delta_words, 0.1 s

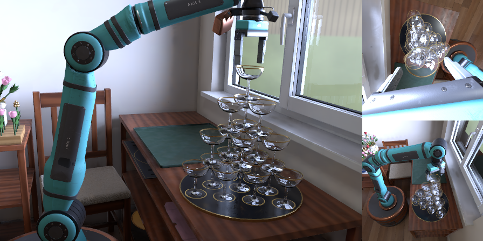R 220 85 1114, 0 100 0, -72 0 -69, 107. Base. Camera 1295, 1 25 97, 100 -3 0

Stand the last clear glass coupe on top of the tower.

R left 19 up 33 near 1 open 2 B500500500
